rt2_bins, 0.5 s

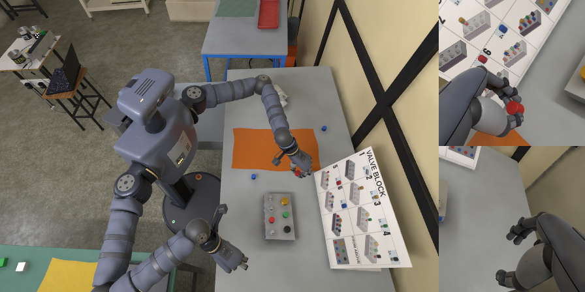R 469 -259 1040, 0 -1 -100, 99 -16 0, 50, tips 15 14 124, 24 79 125, 7 79 125, -10 40 66, -22 39 60. L 587 179 963, 1 0 -100, -99 11 -1, 14, tips 15 -32 124, 24 -60 126, 6 -63 125, -10 -42 56, -22 -42 50. Base. Camera 535 -314 1919, -30 43 -85, 89 44 -10

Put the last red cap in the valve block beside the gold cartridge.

0 128 128 128 128 128 128 123 128 128 128 128 128 128 128 128 128 128 128 128 128 128 128 88 49 127 127 129 109 254 128 128 128 128 128 128 128 128 128 128 128 128 128 128 128 128 128 128
